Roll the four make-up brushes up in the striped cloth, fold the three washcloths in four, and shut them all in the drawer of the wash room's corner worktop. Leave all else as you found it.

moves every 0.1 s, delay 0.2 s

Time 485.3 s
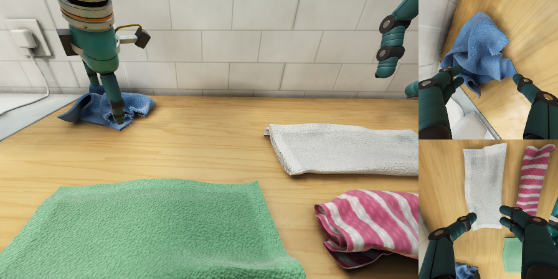C533 R556509301501600509500509400040t500471645i512528646m488528647e619446256 L447528335471588539553548430089t500554645i512447647m488448647e409442277 E500533

L497504503
L497504503
L498503502
L499503502
hold
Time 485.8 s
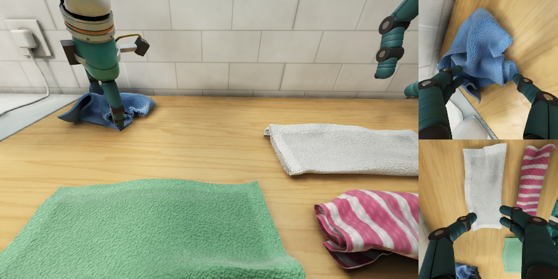C533 R556509301501600509500509400040t500471645i512528646m488528647e619446256 L446531337471588538553548430089t500554645i512447647m488448647e409444277 E500533

L499502501t500501500
hold
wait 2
L500501500
L502501499
L507501498t500502500
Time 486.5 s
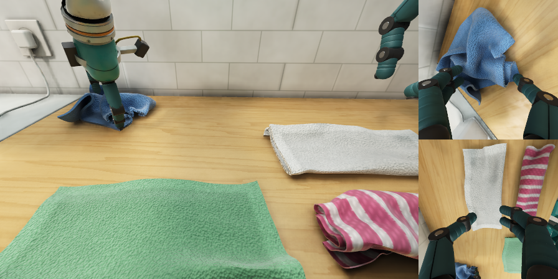C533 R556509301501600509500509400040t500471645i512528646m488528647e619447256 L446532337472588538553548430089t500553645i512447647m488448647e409444278 E500533

L512501497
L516501496
L518501495t500503500
L520501495
L520501494t500504500
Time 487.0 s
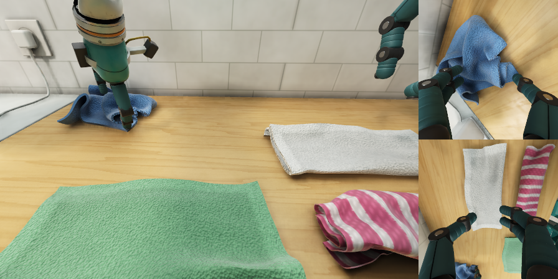C533 R556509301501600509500509400040t500471645i512528646m488528647e619446256 L450532336471588538553548430088t500553645i512447647m488448647e411445279 E500533

L520501494
L520501494
L520502494t500504500
L521502494
L520501494t500505500
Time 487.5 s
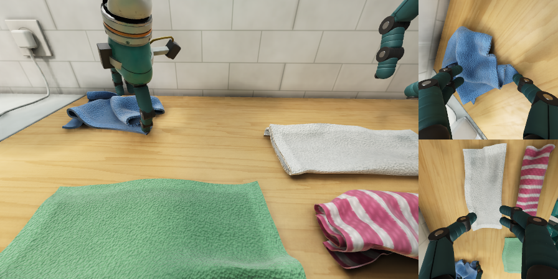C533 R556509301501600509500509400040t500471645i512528646m488528647e619446256 L461532333471588538553548430089t500553646i512447647m488448647e418445281 E500533

L520501494
L520502494
L520502493
L519502491
L519502490
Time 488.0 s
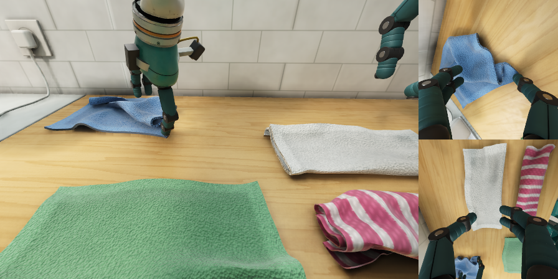C533 R556509301501600509500509400040t500471645i512528646m488528647e619446256 L472532330471588538553548430089t500553646i512447647m488448647e426446283 E500533

L518502489t500506499e516498502
L518502488500500500500
L517502488
L518502488
L518502488
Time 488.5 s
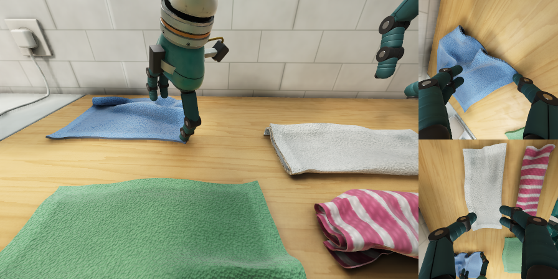C533 R556509301501600509500509400040t500471645i512528646m488528647e619446256 L481531325471588538553548430089t500553646i512447647m488448647e434445284 E500533

L518502487
L517502488
L517502488
L517502488
L518502488
